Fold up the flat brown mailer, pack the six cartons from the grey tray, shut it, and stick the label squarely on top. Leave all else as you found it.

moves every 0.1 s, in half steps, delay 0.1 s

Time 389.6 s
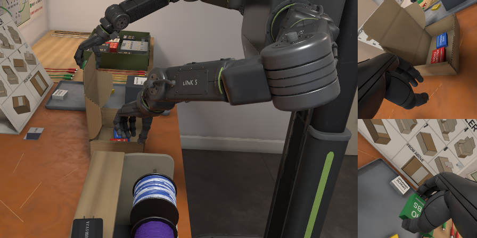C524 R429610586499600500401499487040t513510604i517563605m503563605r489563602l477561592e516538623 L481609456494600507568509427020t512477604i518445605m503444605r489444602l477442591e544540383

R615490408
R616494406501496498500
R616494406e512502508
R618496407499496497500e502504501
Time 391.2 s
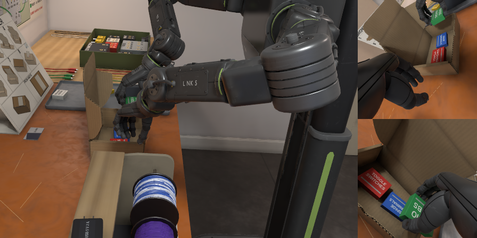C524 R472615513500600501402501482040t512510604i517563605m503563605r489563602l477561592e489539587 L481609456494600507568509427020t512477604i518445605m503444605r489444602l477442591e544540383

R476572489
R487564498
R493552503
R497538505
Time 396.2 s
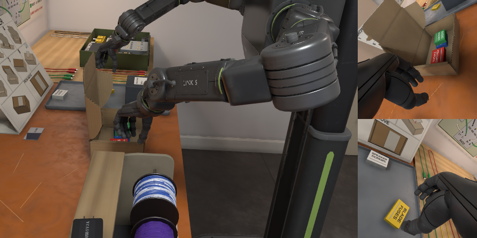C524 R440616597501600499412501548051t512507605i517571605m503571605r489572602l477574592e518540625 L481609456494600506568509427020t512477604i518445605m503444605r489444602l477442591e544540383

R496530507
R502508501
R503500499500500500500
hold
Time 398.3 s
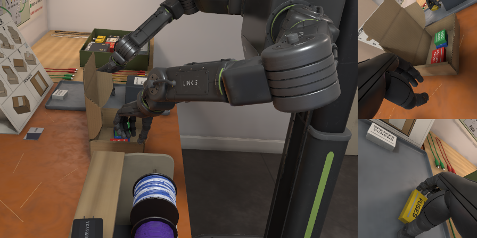C524 R438637598500600500414500551076t512495605i517584606m503583605r489583602l477581589e511550619 L481609456494600506568509427020t512477604i518445605m503444605r489444602l477442591e544540383

Rt500504500i500496500m500494500r500495500l500496502
Rl500496502
Ri500496500m500495501r500495500l500496502
Rt500503500i500496500m500495501r500495500l500496502
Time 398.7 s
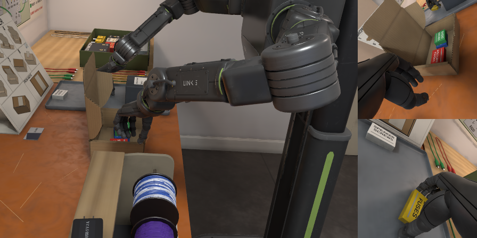C524 R438637598500600500414500551069t513498605i517580606m503579605r489580602l477580590e511550619 L481609456494600506568509427020t512477604i518445605m503444605r489444602l477442591e544540383

Rt500503500m500495500r500495500l500496502
Rt500503500i500496500m500495500r500495500l500496501
Rt500503500i500496500m500495500r500495500l500495501
Rt500503500m500495500r500495500l500496500
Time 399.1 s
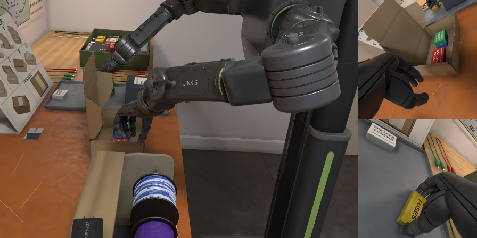C524 R438637598500600500414500551060t513502605i517576606m503573605r489574602l477575592e511550619 L481609456494600506568509427020t512477604i518445605m503444605r489444602l477442591e544540383

Rt500498500i501496500m500500499r500495500l500499499
Ri501496500r500501500l499501499
Ri500496500l499502498
Rt500499500i500496500
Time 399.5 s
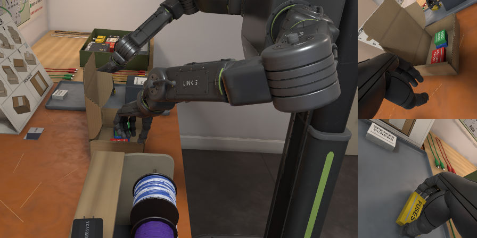C524 R438637598500600500414500551059t513500605i518571606m503572605r489570602l478568593e511550619 L481609456494600506568509427020t512477604i518445605m503444605r489444602l477442591e544540383

Rt500501500i500499500m500499501r501500500l499500498
Rt500508501i500498500m500498501r500499500l500499499
R503486499t500514501i500496500m500497500
R503464499t500514500i500494499m500497499r500498500e506480506
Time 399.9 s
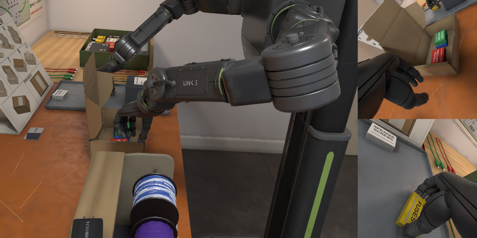C524 R438637598500600500414500551059t513500605i518570606m503572605r490572602l477569591e511550619 L481609456494600506568509427020t512477604i518445605m503444605r489444602l477442591e544540383

R503430499i499492499m500496499e512462515
R501398498i499491499l500499500 Le497500501
R508386491500496500500r500498500e528454523
R520390477500492500500
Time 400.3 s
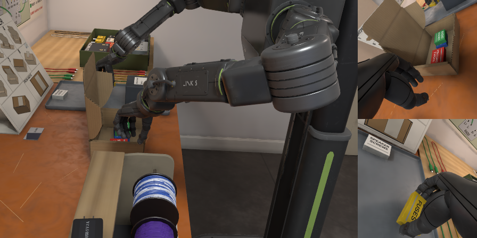C524 R438627597500600500414500551056t513502605i517570605m503571605r490571602l477568591e513544621 L481609456494600506568509427020t512477604i518445605m503444605r489444602l477442591e544541383

R541416452500482500500
R562442423500472500500
R580464399500464500500
R590480387501460498500
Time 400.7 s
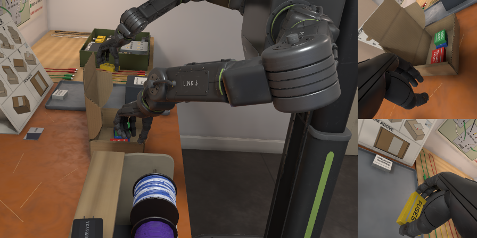C524 R446610588499600500409499540056t513502605i517570605m503570605r489571602l477567591e521539626 L481609456494600506568509427020t512477604i518445605m503444605r489444602l477442591e544540383

R595490383501458498500e498494499
R596494381499456497500e488496492
R594496378498456499500e473494483
R593496376498458499500
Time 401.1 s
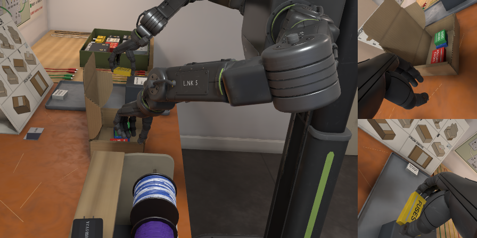C524 R460608570499600501402499519056t513502605i517570605m503570605r489571602l477567591e521538626 L481609456494600507568509427020t512477604i518445605m503444605r489444602l477442591e544540383

R581498372498462499500
R566502369499466497500
R546506363499472497500e403504411
R529510361498476499500e399502384
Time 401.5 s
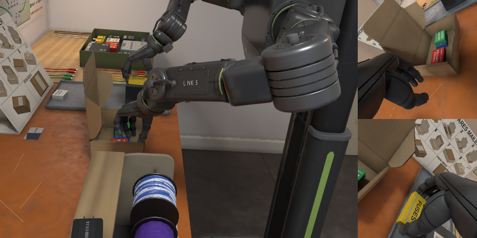C524 R474608548499600501400499496056t513502605i517570605m503570605r489571602l477567591e511538619 L481609456494600506568509427020t512477604i518445605m503444605r489444602l477442591e544540383

R512514357498482499500e400488361
R499516356498488499500e409470343
R487520355497492501500e427482338
R475524355e447518351
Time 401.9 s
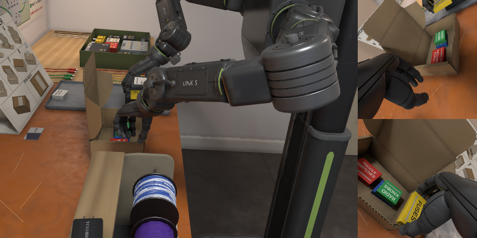C524 R476611519500600501401500483056t513502605i517570605m503570605r489571602l477567591e490535588 L481609456494600506568509427020t512477604i518445605m503444605r489444602l477442591e544540383

R469532365e464542372
R467538383e479550389
R470548414e489544414
R476556446
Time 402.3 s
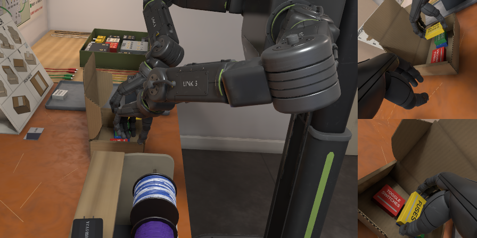C524 R471617496500600501402500482056t513502605i517570605m503570605r489571602l477567591e485543567 L481609456494600507568509427020t512477604i518445605m503444605r489444602l477442591e544540383

R482560476499500502500
R487558494
R489550502
R495540504
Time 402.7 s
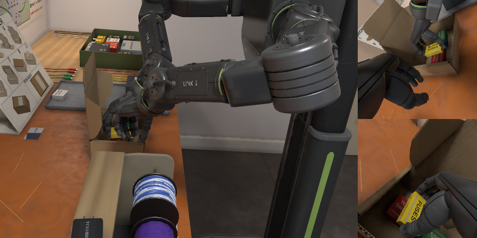C524 R468627491500600500402500482056t513502605i517570605m503570605r489571602l477567591e485550563 L481609456494600507568509427020t512477604i518445605m503444605r489444602l477442591e544540383

R499526502
hold
hold
hold
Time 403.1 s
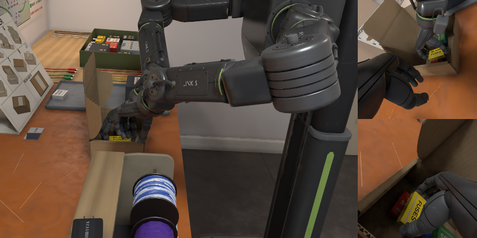C524 R467632490500600500402500482056t513502605i517570605m503570605r489571602l477567591e485553562 L481609456494600507568509427020t512477604i518445605m503444605r489444602l477442591e544540383

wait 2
R502500504
Ri501492500
hold
R501498503
hold
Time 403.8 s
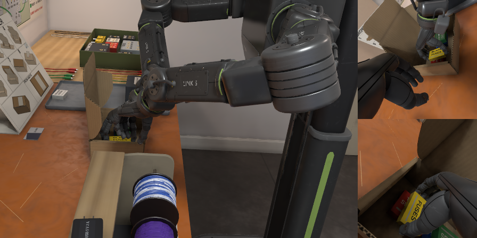C524 R467632491500600500402500482056t513502605i518570605m503570605r489571602l477567591e485553563 L481609456494600507568509427020t512477604i518445605m503444605r489444602l477442591e544540383

hold
Rt500506500i500496500m500499500r500499500
Rt500501500i499500500m500499500r499500500
Rt500499500i500501500m500501500r500501500l500501500
Rt500499500i500502500m500502500r500502500l500502500
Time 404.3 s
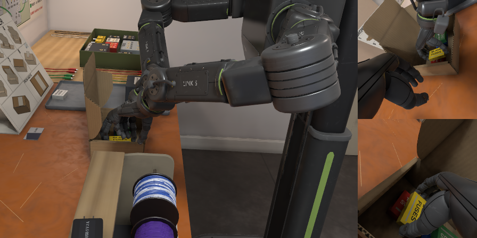C524 R467632491500600500402500482058t513500604i518571606m503571605r489571602l477567591e485553563 L481609456494600507568509427020t512477604i518445605m503444605r489444602l477442591e544540383

Rt500498500i501502500m500503500r500503500l500503500
Rt500498500i500503500m500503500r500504500l500504500
Rt500495500i500510500m500510500r500510500l500510499
Rt500497500l500512497
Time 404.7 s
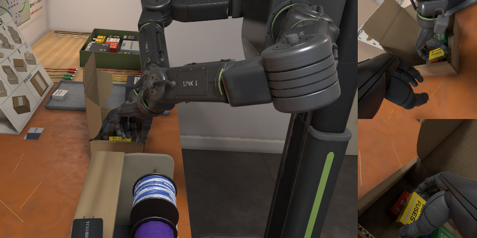C524 R467632491500600500402500482067t513497604i518576606m503576605r489577603l477574591e485553563 L481609456494600507568509427020t512477604i518445605m503444605r489444602l477442591e544540383

Rt500499500
Rt500501500l500503498
hold
Rt500501500l499503499
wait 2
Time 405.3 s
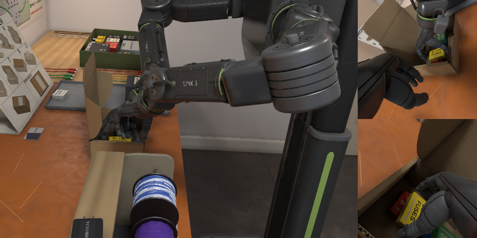C524 R467632491500600500402500482073t513496604i518582606m503582605r489582602l478580590e485553563 L481609456494600507568509427020t512477604i518445605m503444605r489444602l477442591e544540383

R508466503e497474505
R516432505e495454511
R525412524e496436528
R534414551e500414543
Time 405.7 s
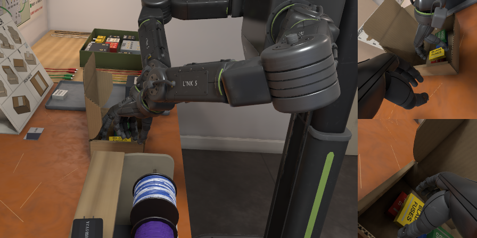C524 R468625491500600500402500482073t513497604i518582606m503582605r489582602l477583588e485546565 L481609456494600507568509427020t512477604i518445605m503444605r489444602l477442591e544540383

R541428598e511416579
R545442637e526428622
R541458660501502498500e543452650
R532468664501504498500
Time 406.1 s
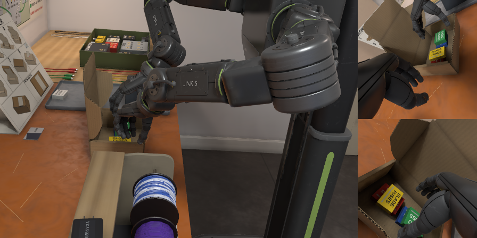C524 R475613509499600500402499482073t513497604i518582606m503582605r489582602l477583588e488533584 L481609456494600507568509427020t512477604i518445605m503444605r489444602l477442591e544540383

R517476657501506498500
R501482649501508498500
R475486637501510498500e600506632
R448492624501512498500e595522610
